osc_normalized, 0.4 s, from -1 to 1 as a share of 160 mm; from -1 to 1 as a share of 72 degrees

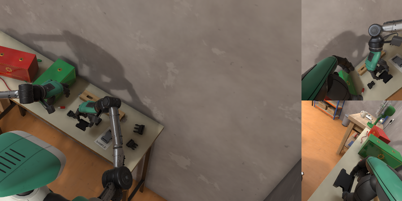R 525 110 867, -17 6 -98, -7 100 7, 29, tips 15 14 124, 15 73 125, 6 44 69, -10 40 61, -21 40 55. L 458 176 1066, 16 3 -99, -98 15 -15, 66, tips 15 -5 124, 24 -84 125, 6 -88 125, -10 -40 66, -21 -39 59. Camera -225 -524 2455, 53 23 -82, 51 -86 9

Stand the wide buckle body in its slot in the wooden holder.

[0.008, -0.036, 0.615, 0.044, 0.307, -0.159, 0.71, 0.000, 0.000, 0.000, 0.000, 0.000, 0.000, 0.000, 0.000, -0.022, 0.001, 0.006, -0.019, -0.003, 0.008, -0.015, 0.075, -0.271, 0.306, 0.023, -0.123, -0.114, 0.06, 0.000, -0.042, 0.000, 0.001, 0.020, 0.000, 0.000, 0.046, 0.000, 0.000, 0.000, 0.000, 0.000, 0.000, 0.000]
